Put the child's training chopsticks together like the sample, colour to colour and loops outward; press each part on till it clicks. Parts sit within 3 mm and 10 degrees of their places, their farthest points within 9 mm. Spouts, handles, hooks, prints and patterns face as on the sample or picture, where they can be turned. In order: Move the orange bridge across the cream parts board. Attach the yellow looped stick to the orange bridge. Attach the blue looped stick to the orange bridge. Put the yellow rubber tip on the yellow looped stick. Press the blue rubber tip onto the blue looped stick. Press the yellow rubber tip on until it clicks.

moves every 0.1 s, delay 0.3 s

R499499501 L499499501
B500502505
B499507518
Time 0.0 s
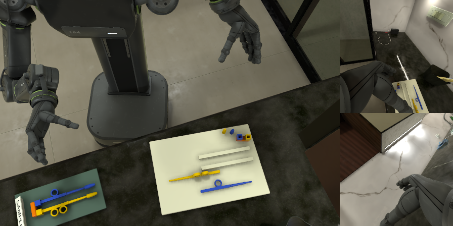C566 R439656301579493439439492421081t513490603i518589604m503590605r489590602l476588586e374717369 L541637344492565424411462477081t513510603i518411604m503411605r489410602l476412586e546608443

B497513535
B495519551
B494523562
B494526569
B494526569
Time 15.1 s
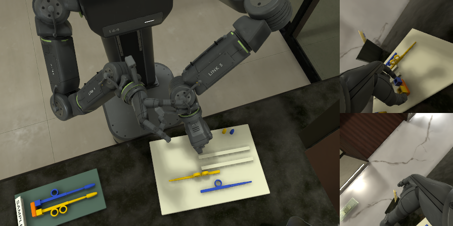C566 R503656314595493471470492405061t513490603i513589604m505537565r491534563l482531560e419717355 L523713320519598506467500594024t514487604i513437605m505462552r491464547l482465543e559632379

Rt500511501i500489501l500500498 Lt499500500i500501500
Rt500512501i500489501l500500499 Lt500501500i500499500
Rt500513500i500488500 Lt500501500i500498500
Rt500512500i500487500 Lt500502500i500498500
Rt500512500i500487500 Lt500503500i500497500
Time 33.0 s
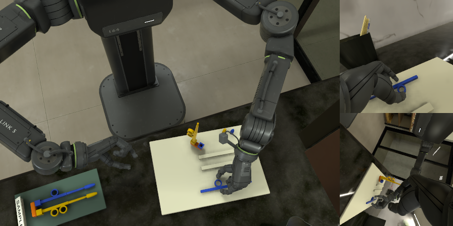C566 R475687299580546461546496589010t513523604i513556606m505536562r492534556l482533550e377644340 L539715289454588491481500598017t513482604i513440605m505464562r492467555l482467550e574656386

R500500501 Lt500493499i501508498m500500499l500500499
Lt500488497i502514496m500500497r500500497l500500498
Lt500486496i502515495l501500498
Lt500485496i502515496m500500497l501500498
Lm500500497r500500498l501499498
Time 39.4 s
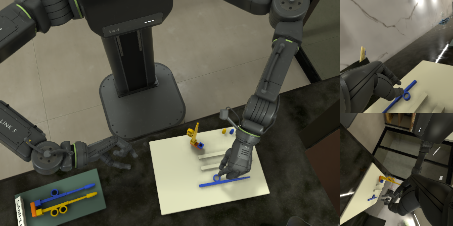C566 R476687299580546461546496589010t513523604i513556606m505536562r492534556l482533550e377644340 L538704296464591481507523597008t512477605i515448608m506463561r492466554l482467549e581653395

L498519498e491504488
L498516500t501499500
Li500501500
L499503501500500500500t501498500
Lt500499500
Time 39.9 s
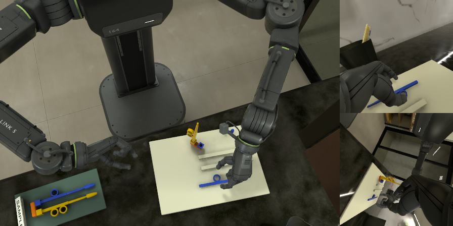C566 R475687299580546461546496589010t513523604i513556606m505536562r492534556l482533550e377644340 L538708293454589491484502599027t512488604i513434605m506463563r492466555l482468550e577652390

hold
hold
L500506501t500498500i500503500
L500513501t500495500i500505500
L500517501i500505500
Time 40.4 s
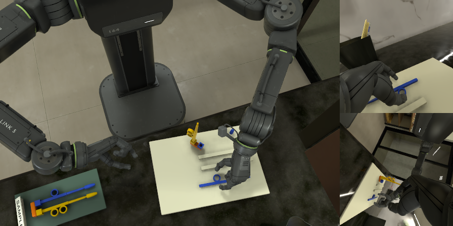C566 R475687299580546461546496589010t513523604i513556606m505536562r492534556l482533550e377643340 L538712293454588492482500598025t513486604i513435605m506463563r492466555l482468550e576653389

L500517501t500496500i500505500
L500512501t500496500i500505500
Lt500496500i500505500
Li500505500
Lt499499499i500503499
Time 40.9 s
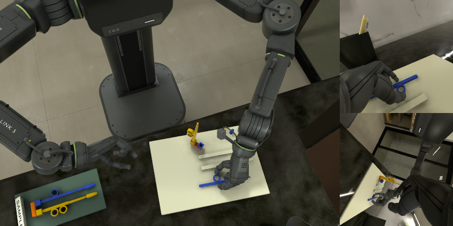C566 R475687299580546461546496589010t513523604i513556606m505536562r492534556l482533550e377643340 L538716293454588492483500598018t513482604i513440605m506463563r492466555l482468550e576655388

Lt500493498i501509497m500500498r500500499l501499499
Lt500487497i502514496m500500497r500500497l501500498
Lt500484497i502514496
Lt499485497m500500497l501500498
Lt499486497m500500497r500500498l501500498
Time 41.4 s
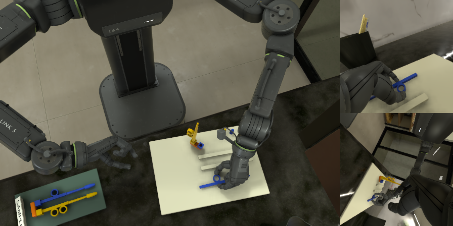C566 R475687299580546461546496589010t513523604i513556606m505536562r492534556l482533550e377643340 L538717293454588491483500598015t514481604i513445605m506463562r492466555l482467549e576656388

L499501502t499488497i501511497r500500498
L499499501t499489497m500500497r499500498l500500498
L499496501i501510497r499500498l500500498
L500493501t499490498m500500497r500500498
L500490502t499491498i501508498r500499498l500499498
L500489502t499495499i500504499l500499499
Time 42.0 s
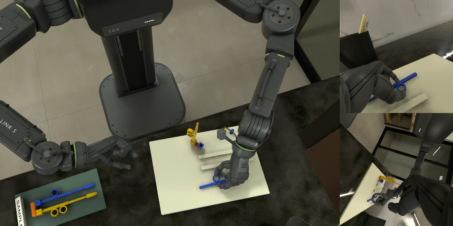C566 R475687299580546461546496589010t513523604i513556606m505536562r492534556l482533550e377644340 L538717293454588492483500598013t514480604i513445605m506463556r492466550l483467546e576656388

Lt500499500
Lt500499500m500500501r500499501l500499501
Lt500499500i500502500m500500502
Lt500501501i499497501m499500508r500501507l500501506
Lt500498501i500500501
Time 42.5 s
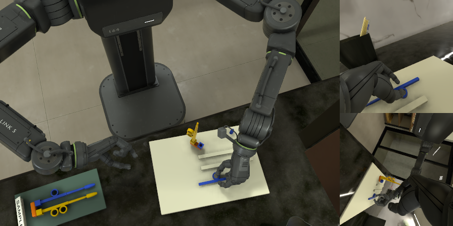C566 R475687299580546461546496589010t513523604i513556606m505536562r492534556l482533550e377643340 L538714293454588492483500598007t513475603i513449604m506463554r492465548l482466544e576655389

Lt500497501i500501501
Lt500496500m500500502
Lt500495500i500504500
Lt500495500i500504500
Li500504500
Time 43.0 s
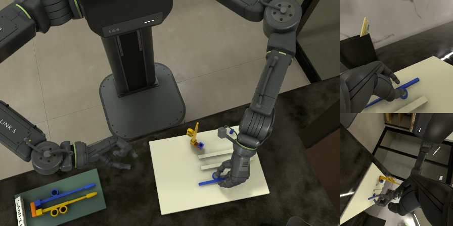C566 R475687299580546461546496589010t513523604i513556606m505536562r492534556l482533550e377643340 L538714293454588492483500598005t513474604i513449605m505463562r492466555l482467550e576654389

Lt500496500i501504500
Lt500504500i500498500
L500499498500499500500t500508500i499491500
L501500494500498500500
L501500490500497500500
